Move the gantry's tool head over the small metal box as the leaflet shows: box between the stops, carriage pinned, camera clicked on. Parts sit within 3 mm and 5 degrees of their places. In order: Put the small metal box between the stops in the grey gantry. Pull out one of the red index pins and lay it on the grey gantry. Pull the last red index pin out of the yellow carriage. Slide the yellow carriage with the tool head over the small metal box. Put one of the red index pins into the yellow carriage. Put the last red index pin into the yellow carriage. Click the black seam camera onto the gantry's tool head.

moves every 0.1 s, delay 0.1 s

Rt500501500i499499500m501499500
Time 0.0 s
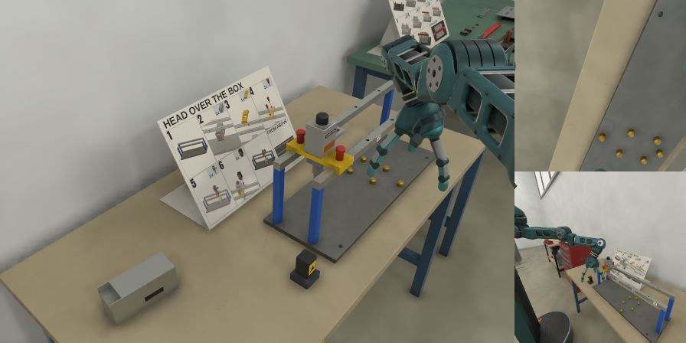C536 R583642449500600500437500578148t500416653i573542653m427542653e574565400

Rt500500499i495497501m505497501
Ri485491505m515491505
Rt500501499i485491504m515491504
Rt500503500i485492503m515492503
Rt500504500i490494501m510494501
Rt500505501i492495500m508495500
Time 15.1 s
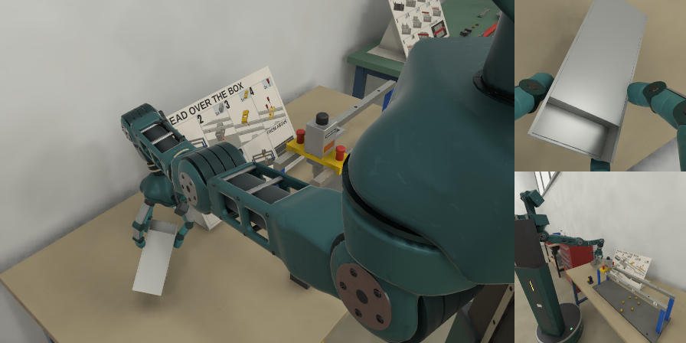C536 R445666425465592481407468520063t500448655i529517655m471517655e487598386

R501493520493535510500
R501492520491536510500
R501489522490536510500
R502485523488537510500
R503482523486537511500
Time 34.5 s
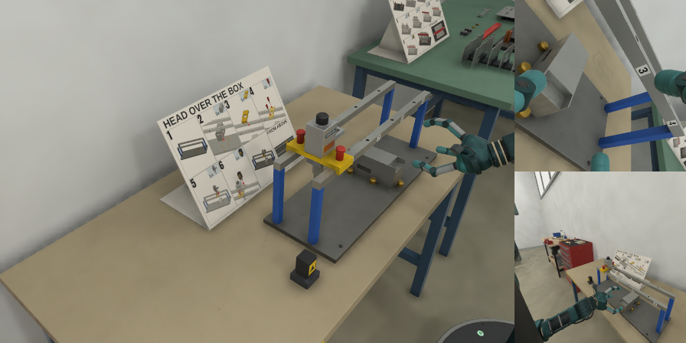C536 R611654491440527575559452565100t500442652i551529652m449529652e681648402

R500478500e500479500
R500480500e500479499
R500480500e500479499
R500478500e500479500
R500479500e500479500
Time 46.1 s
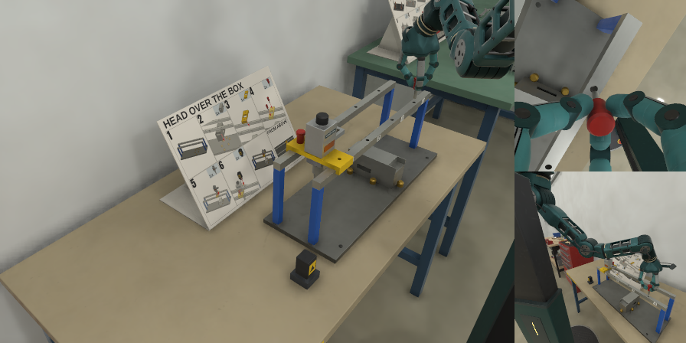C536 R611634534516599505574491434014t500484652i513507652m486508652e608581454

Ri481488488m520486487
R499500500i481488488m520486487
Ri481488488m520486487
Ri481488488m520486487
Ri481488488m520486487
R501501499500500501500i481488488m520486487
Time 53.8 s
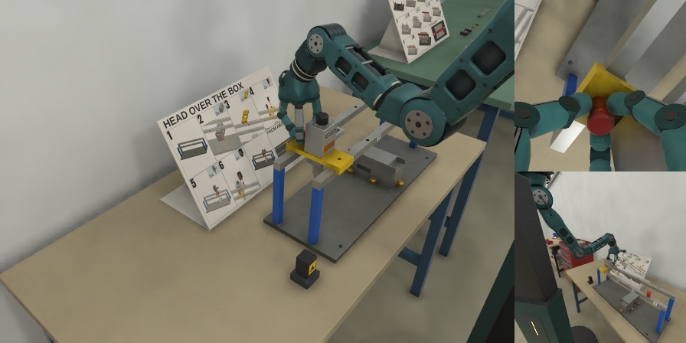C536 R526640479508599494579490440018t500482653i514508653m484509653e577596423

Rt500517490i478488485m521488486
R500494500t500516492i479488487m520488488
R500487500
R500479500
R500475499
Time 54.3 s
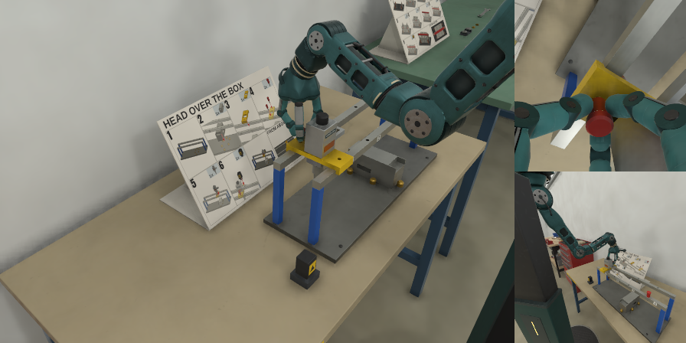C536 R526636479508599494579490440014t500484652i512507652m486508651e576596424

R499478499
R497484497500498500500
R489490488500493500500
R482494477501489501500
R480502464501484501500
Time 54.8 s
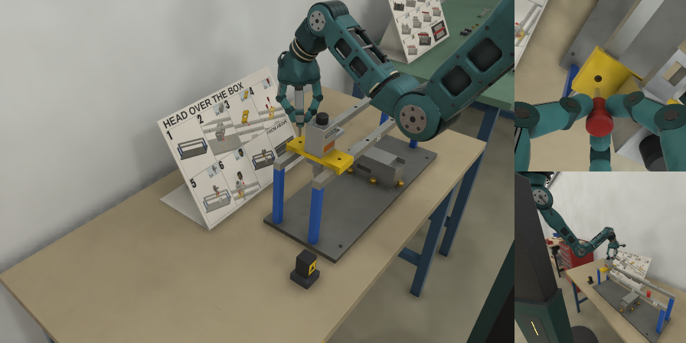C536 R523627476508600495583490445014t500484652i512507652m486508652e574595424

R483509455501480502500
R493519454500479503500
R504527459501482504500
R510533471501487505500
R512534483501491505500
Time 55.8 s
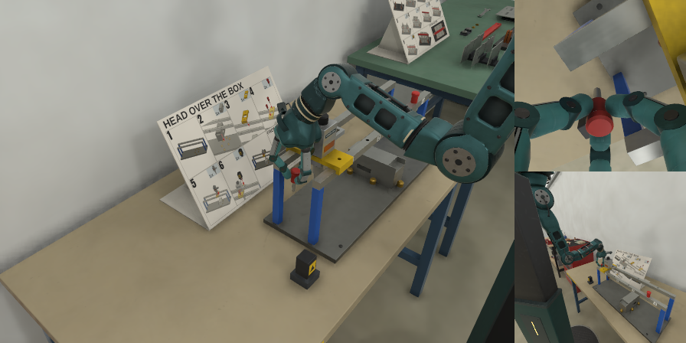C536 R521650452500600500598500481014t500484652i512507652m486508652e588603406

hold
R500500500
hold
R500500500
R503500504
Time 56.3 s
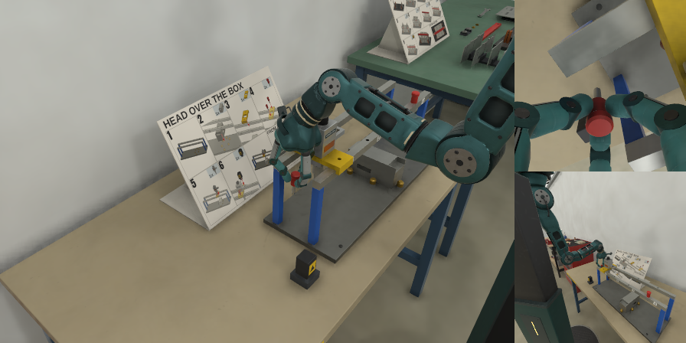C536 R522651452500600500598500481014t500484652i512507652m486508652e589603406

R508500510
R515500518
R521500525t500516492i481488488m519488488
R525500530i482489487m519487487
R527500533i482489487m519487487
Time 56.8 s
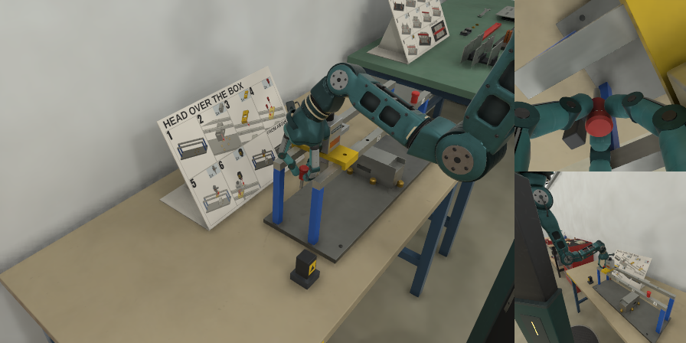C536 R530652462500600500598500481014t500484652i512507652m486508652e590603408

R527499533i482489487m519487487
R526499532i481489488m519487488
R525500531m519487488
R526500531m519487488
R526500532m519487488
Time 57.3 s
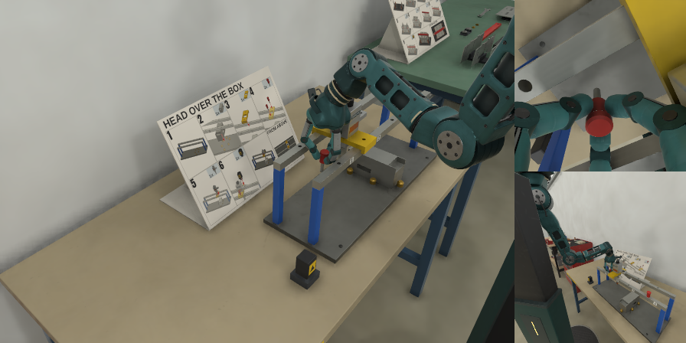C536 R543651477500600500598500481014t500484652i512507652m486508652e591602416

R527500533m519487488
R527500533m519487488
R526499532m519487488
R525499530m519487488
R523500528m519487488
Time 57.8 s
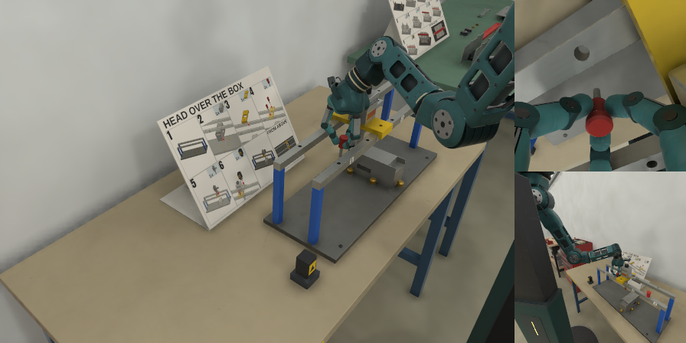C536 R557651494500600500598500481014t500484652i512507652m486508652e593598427

R519500523t500516491m519487488
R514500517m519487488
R510500512m519486488
R507499508m519486488
R505499505m519486488
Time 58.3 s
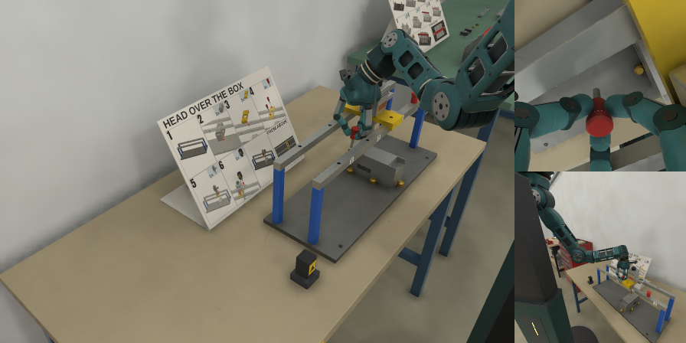C536 R565652502500600500598500481014t500484651i512507652m486508652e594595434

R503500503m519486488
R501500502m519486488
Rm519486488
Rm519486488
Rm519486488
Rm519486488
R501500501m518486488
R501500502m518486488
R502500502m518486488
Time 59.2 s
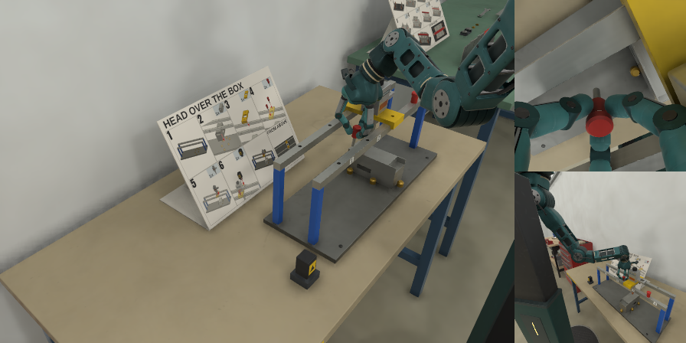C536 R565652503500600501598500481014t500484651i512507652m486508652e594595434

R502500502m518486488
Rm518486488
Rm518486488
Rm518486488
Rm518485488
R501499501499500500500m518485488
R499496499m518485488
R497491498m518485488
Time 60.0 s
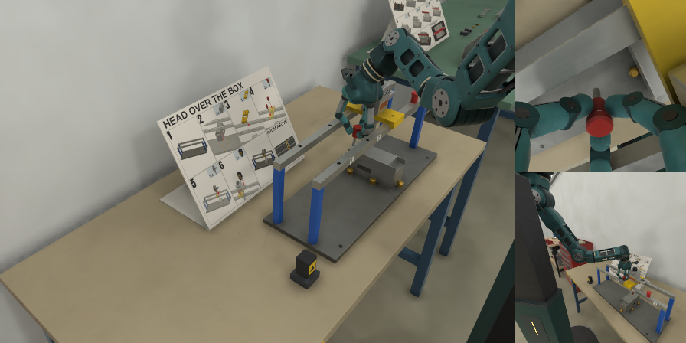C536 R566651503500600500598500481014t500484651i512507652m486508652e594595435

R494481496499501500500m518485488
R491472497499503499500m518485488
R486466506499508496500m518485488
R484464517498514495500t499516492m518485488
R488468531498519496500t499516492m518485488
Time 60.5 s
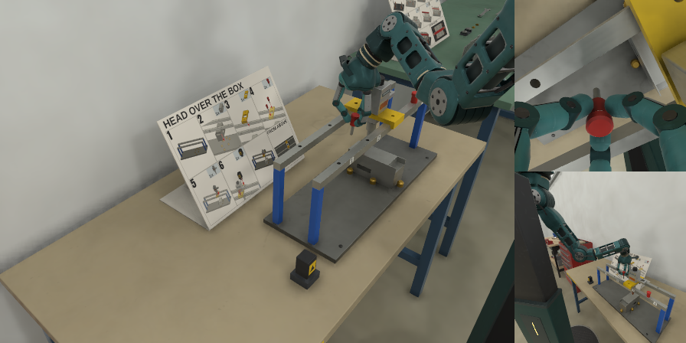C536 R561638504504600499596496473014t500484651i512507652m486508652e590592439

R497475542499522497500t499516492m518485488
R511482546499522498500m518485487
R522489542500520499500m518485487
R523498531500515499500t499516491m518485487
R519504519500510500500m518485488
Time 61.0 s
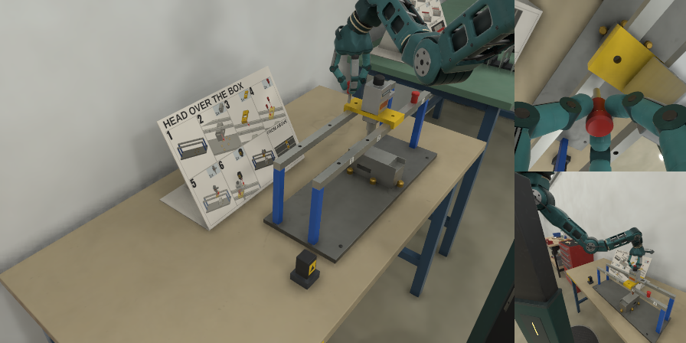C536 R565629525506600494579491440014t500484652i512507652m486508652e589579455

R511506509501505500500m518485488
R503506503t499516492m518485488
Rt499516492m518485488
Rt499516492m518485488
R500500500m518485488
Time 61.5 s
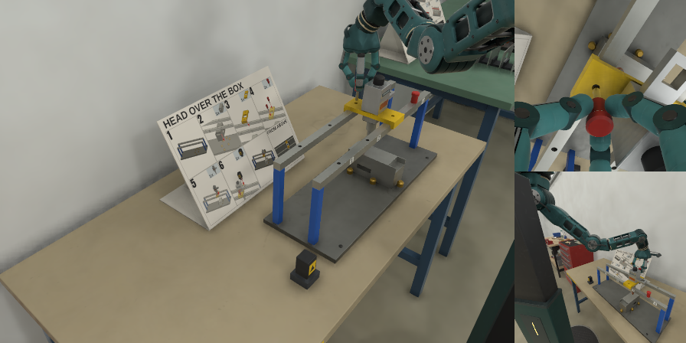C536 R569631529506600494575491435014t500484652i512507652m486508652e590578456

Rm518485488
Rm518485488
R500502499m518485488
R500504498m518485488
R500506498i482489488m518484488
R500506499i482489488m518484488
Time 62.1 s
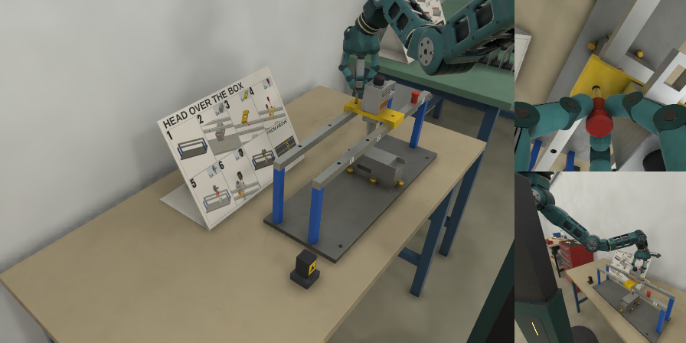C536 R569632528506600494575491435014t500484652i512507652m486508652e591579455

R500506500t499516491i482489487m518484487
R501506500t499516491i482489487m518484487
R501505500i482489488m518484488
R501505500t499516491i482489488m518484487
R501506500t499516491i482489488m518484487
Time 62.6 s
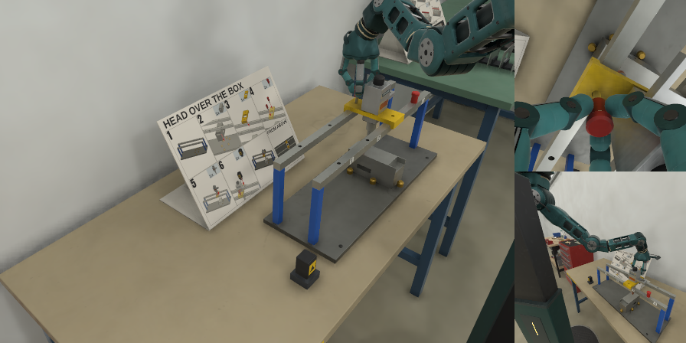C536 R569636528506600494575491435014t500484651i512507652m486508652e591579455

R500506500t499516491i482489488m518484487
R500506500t499516492m518484488
R500506500t499516492m518484488
R501506500t499516492m518484488
R500505500t499516491m518484487
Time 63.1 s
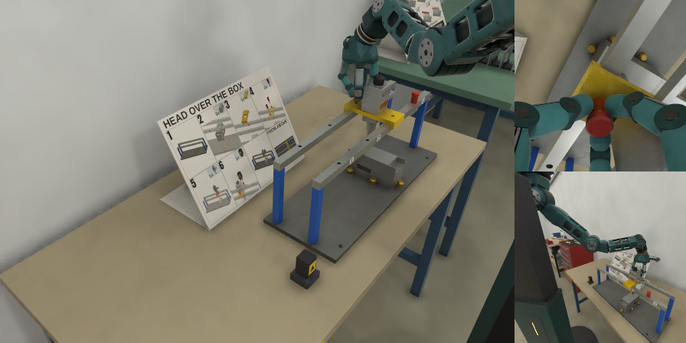C536 R569639528506600494575491435014t500484651i512507652m486508652e591579455

R500504500t499516491m518484487
R500504500t499516491m518484487
R500503500t499516492i482489489m518484488
Rt499516492m518484488
Rt499516492m518484488
Rt499516491m518484487
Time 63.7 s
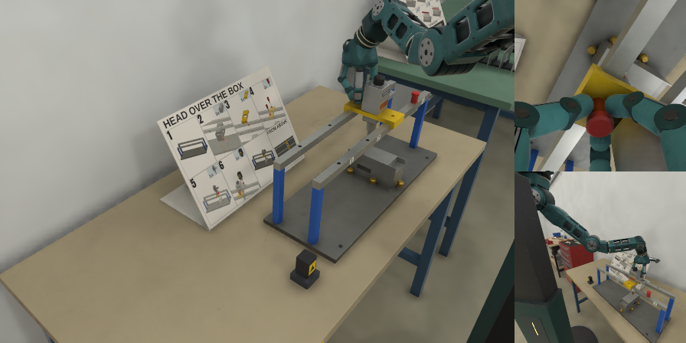C536 R569640528506600494575491435014t500484651i512507652m486508652e591579455

Rt499513493i485491491m515488490
Rt500505498i494496497m506495497
Rt500499500i501500500m499500500
Rt500499500
Rt500498500i501501500m499501500
Rt500498500i502501500m499501500
Rt500495500i505503500m496502500
Rt500495500i507504500m495503500
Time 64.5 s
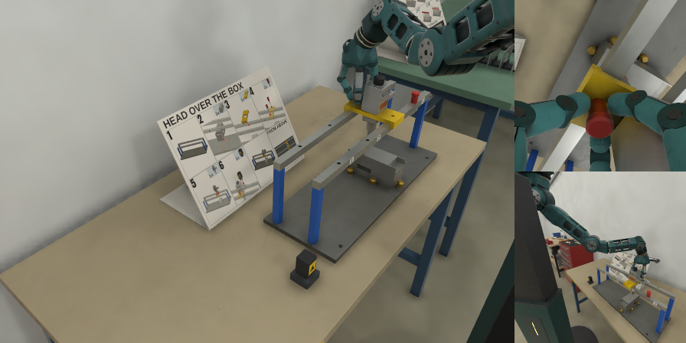C536 R569641528506600494575491435022t500480652i515509652m483510652e591579455

Rm496502500
hold
hold
R500495500
R500490500t500500501
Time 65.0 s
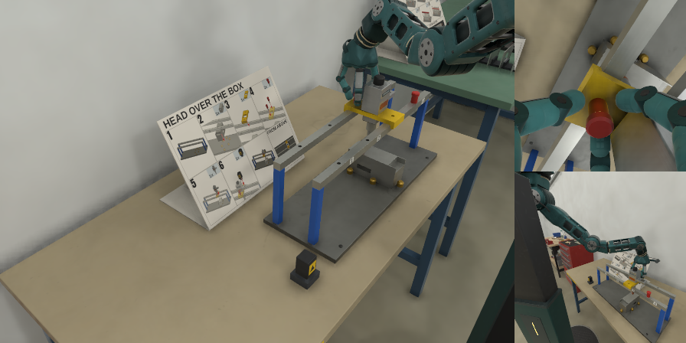C536 R569640528506600494575491435032t500476652i521512652m479512652e591579455

R501481501
R502474504501499500500
R507470512503497501500
R514472520504495502500
R525479524506493502500
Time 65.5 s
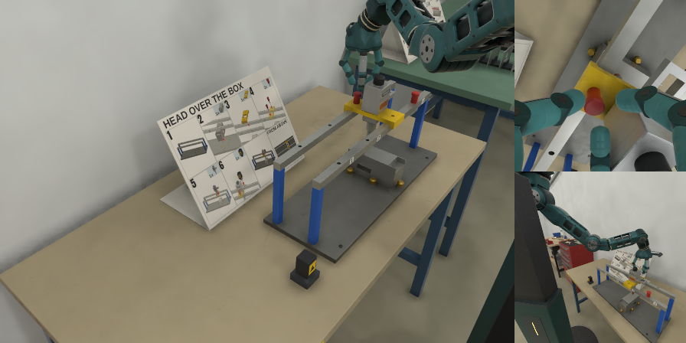C536 R572627533505600498578495438032t500476653i521512652m479512652e592576458

R534488521507491501500
R542499512506490500500
R546507503506491499500
R548513495506493498500
R547514491506494497500
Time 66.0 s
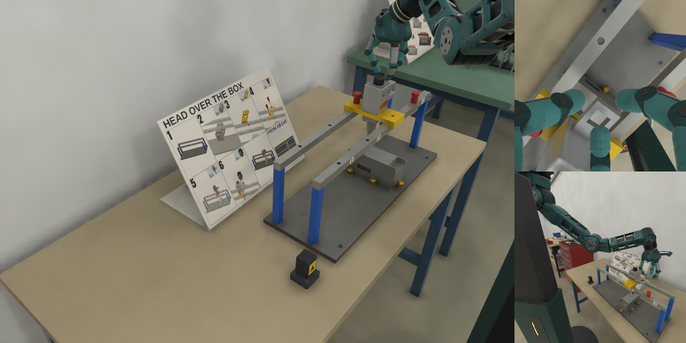C536 R594627538505599510587501450032t500476653i521512652m479512652e604578458

R544514490505495497500
R538515491504496497500
R526517494
R514520497501499499500
R505521499
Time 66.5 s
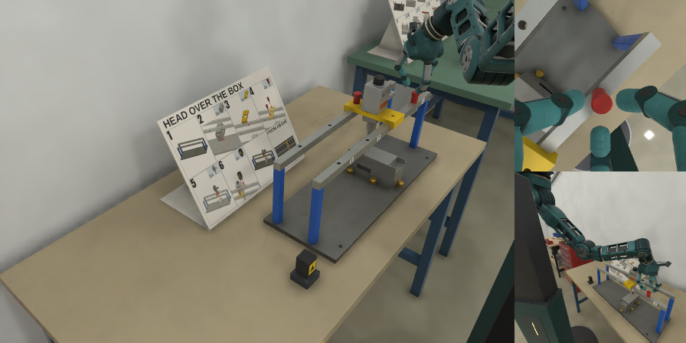C536 R611636534508598517590501456032t500476653i521512652m479512652e611583452

R501521499
R500516499
R500510500
R500505500
hold
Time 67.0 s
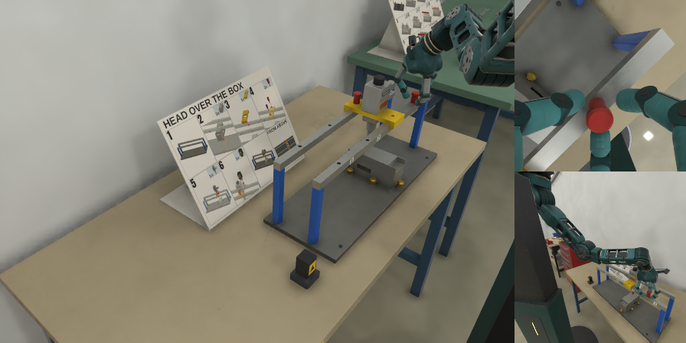C536 R611643534508598517590500456032t500476653i521512652m479512652e611583451

hold
R499500499t500503500i498499500m501499500
Rt500506500i496498500m504498500
hold
Rt500506500i496498500m504498500
Rt500506500i496498500m504498500
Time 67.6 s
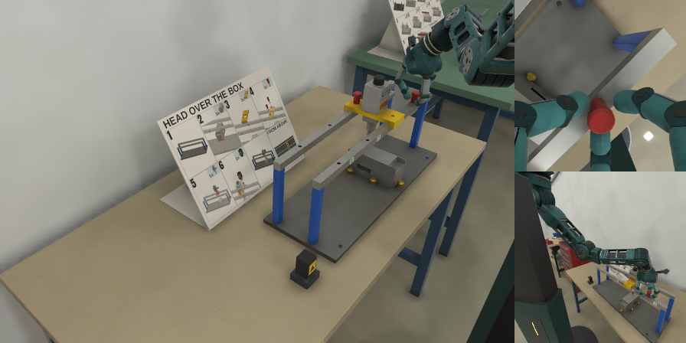C536 R611643534508598517590500456023t500482653i518510652m482510652e611583451

Rt500506500i496498500m504498500
Rt500501499i496497500m504498500
Rt500504498i496498498m504498498
Rt500511494i488493493m512493493
R500499500t500517491i481489488m519489488
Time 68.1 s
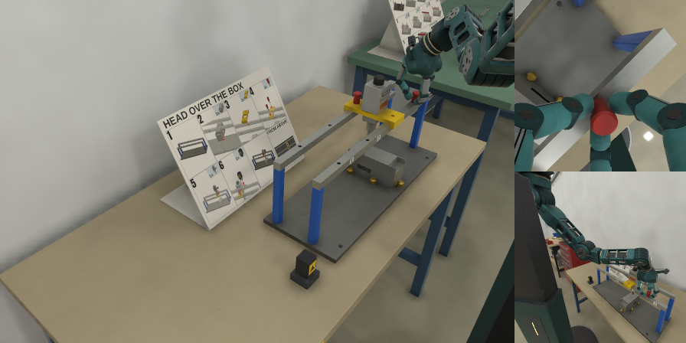C536 R611643534508598517590500456017t500485653i515509653m485509653e611583451

R500494500t500519490i479488487m520488487
R500487500t500518491
R500480500t500517491
R500475500
R500478499
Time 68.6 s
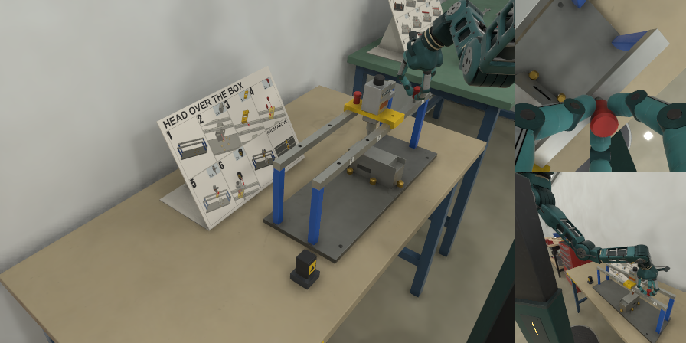C536 R611637534508598517590500456014t500487652i514508652m486508652e611583451

R498483497499498500500
R493488489498492500500
R487489480498485500500
R479491468498477501500
R474491460498471501500
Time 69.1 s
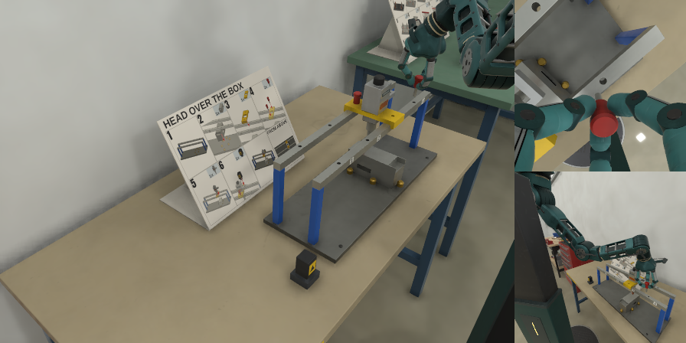C536 R607629528506598516595500470014t500487652i514508652m486508652e610586448

R469495459499470500500
R468499463500472500500
R472505473500479500500
R480510484500487500500
R489510493499494500500
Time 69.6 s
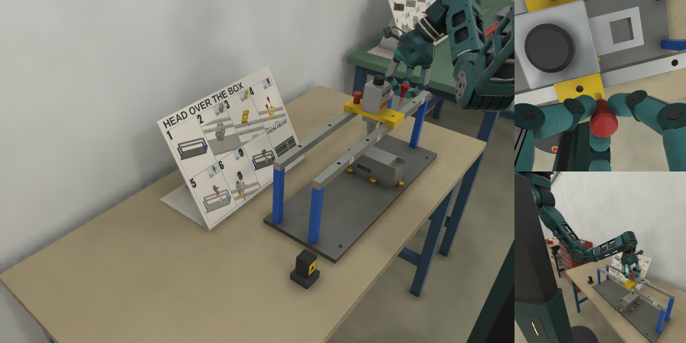C536 R592628511498598517599499515014t500487652i514508652m486508652e605592440

R496507498
R500504500
hold
R500500499
hold
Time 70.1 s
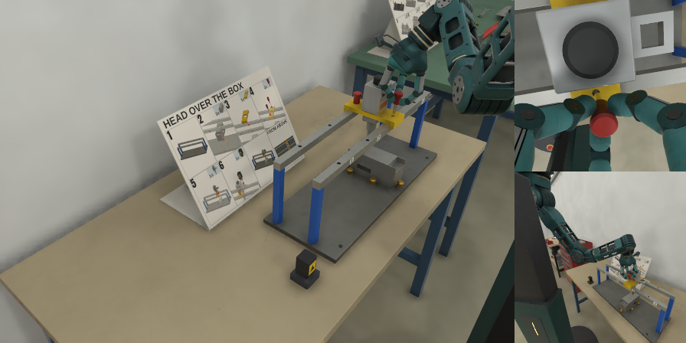C536 R590631509497599516598500518014t500487652i514508652m486508652e605592440

R499500500
R499502500499499499500
R498504500498499497500
R498505500
R498505501
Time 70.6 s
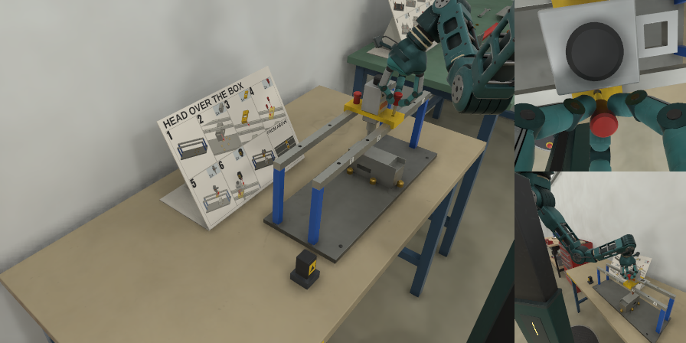C536 R589632509499599515598498519014t500487652i514508652m486508652e604592441

R500506500
R500506499
R501505499
R500505500
R500506500
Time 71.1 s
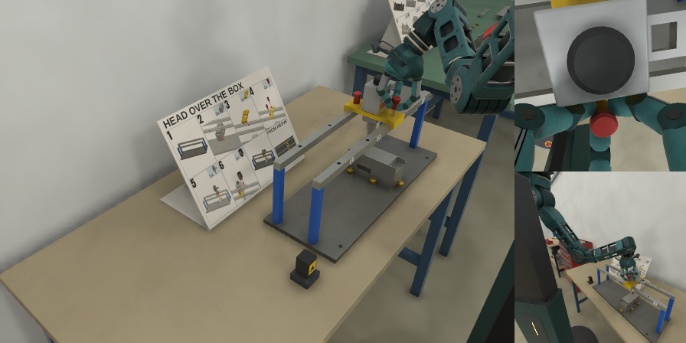C536 R589635509500599515598497519014t500487652i514508652m486508652e604592440

R500506500
R500506500
R500506500
R500505500m520488487
R500505499
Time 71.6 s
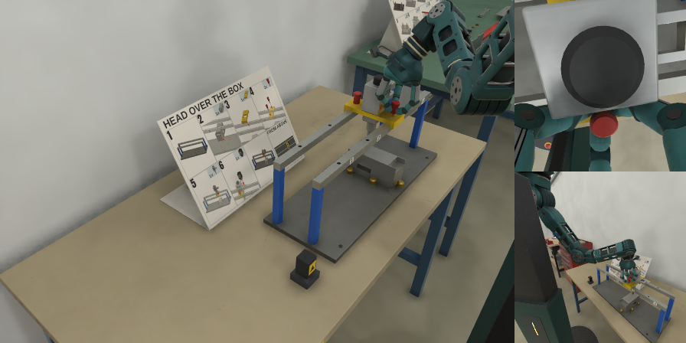C536 R589639509500599515598498519014t500487652i514508652m486508652e604592440

R500505499
R500505500
R500503500
hold
hold
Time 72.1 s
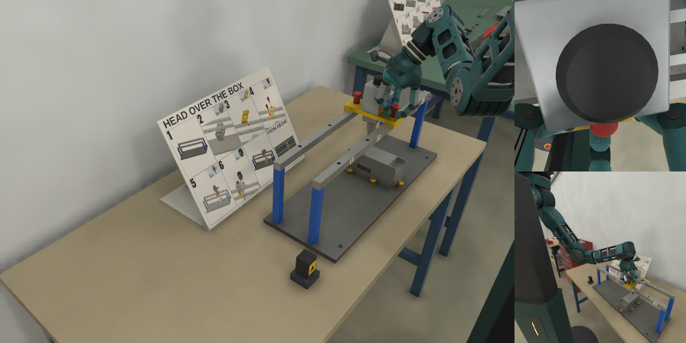C536 R589641509500599515598498519014t500487652i514508652m486508652e604593439

Rt500511495i486492492m513492492
R500500500t500503499i497498499m503498499
Rt500499500i501500500m499500500
Rt500499500i501501500m499501500
R500500500t500498500i501501500m499501500
Rt500498500i502501500m498501500
Rt500491500i506503500m494503500
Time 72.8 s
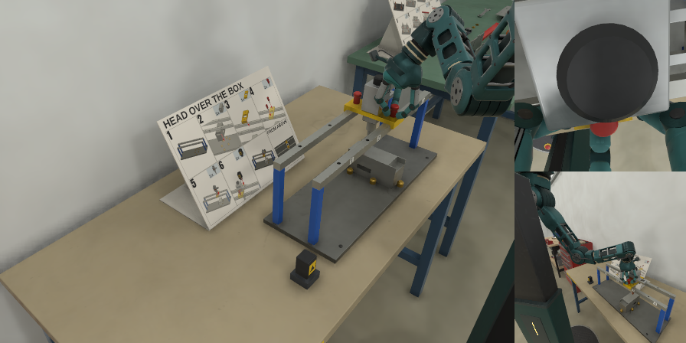C536 R589640509500599515598498519020t500484653i517510652m483510652e604593439

R500499500t500487500i510506500m489506500
R500495500t500484500i513508500m486508500
R500489499500501500500i509505500m490506501
R500481496t500494500i505503500m495503501
R499476490499503500500i502501500m499501500
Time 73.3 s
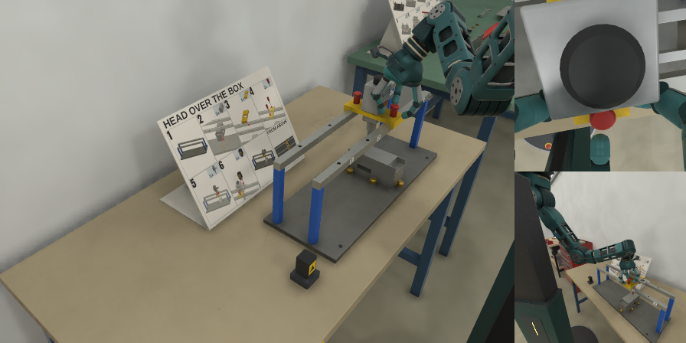C536 R589636509500599515598497518052t500466653i529517652m470518653e604593439

R496480477498506499500
R492489463498507499500
R484499454497506499500
R478506451496504499500
R473512453496501498500
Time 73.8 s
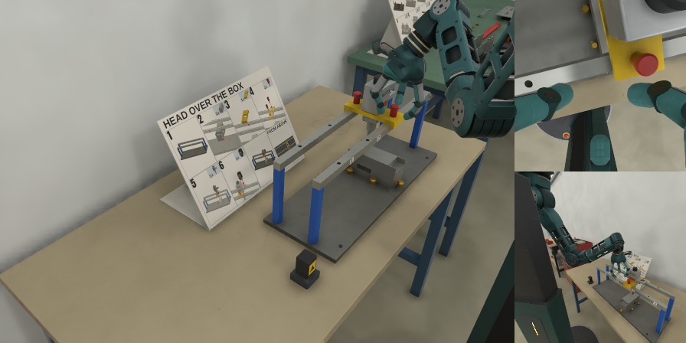C536 R583632490503599510600497509053t500465653i530518653m470518652e601599425

R471515454496499498500
R471516455496498498500
R472516454496498499500
R473515453496498499500
R473515452496499499500
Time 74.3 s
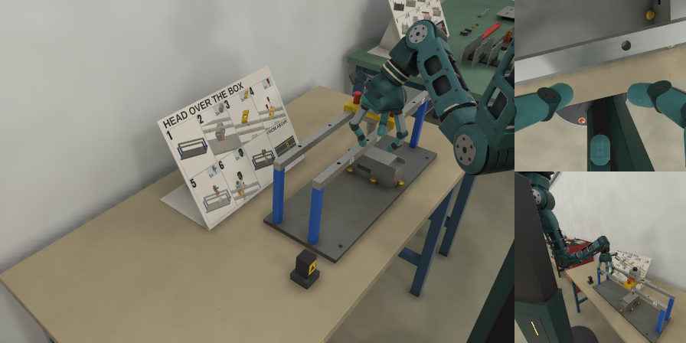C536 R567640466506600504599494512053t500465653i530518653m470518652e598604406

R473514453497500500500
R474515454
R473517455498502501500
R471519456498504501500
R470522460499506502500
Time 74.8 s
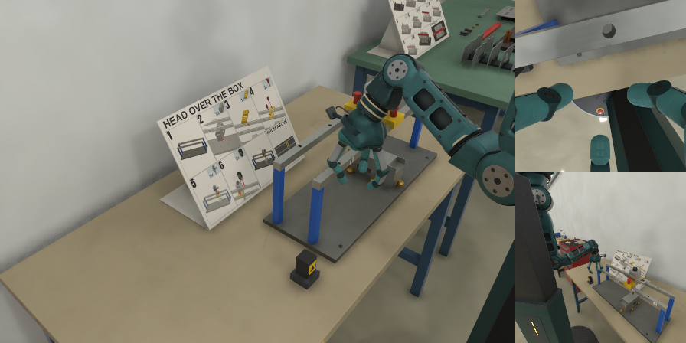C536 R552648442507600500599493509053t500465653i530518653m470518652e604605392

R468526464500508502500
R466530468500511502500
R466534472500513503500
R467535476501513504500
R469534479501512504500
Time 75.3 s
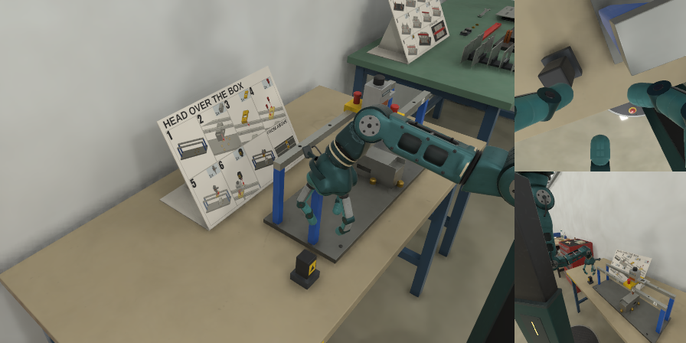C536 R535664426504600500599496490053t500465653i530518653m470518652e608605391

R476526484501509504500
R484516490500505504500
R492507495
R498502499500501501500
R500501500
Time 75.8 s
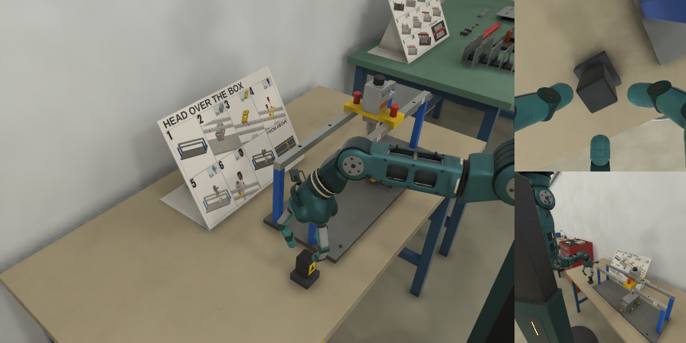C536 R527672421500600500598500481053t500465653i530518653m470518652e606605393

hold
hold
R500503500
R500507500
R499513501
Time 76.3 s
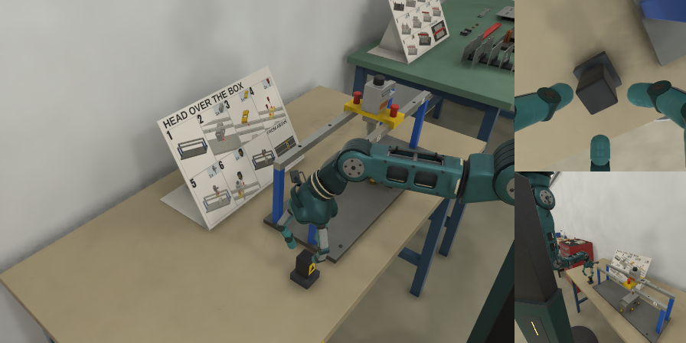C536 R527674421500600500598500481053t500465653i530518653m470518652e606605393

R499518501
R500520500
R500519500
R500515500500500500500
R500510500
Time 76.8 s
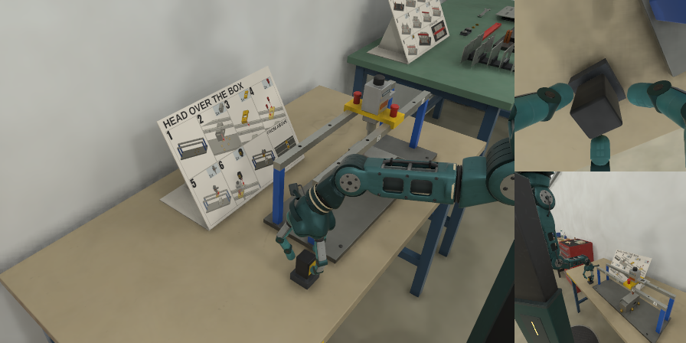C536 R527683421500600500598500481053t500465653i530518653m470518652e603605394

hold
R500501500
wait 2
Rt500506500i496497500m504498500
hold
Rt500506500i496497500m504498500
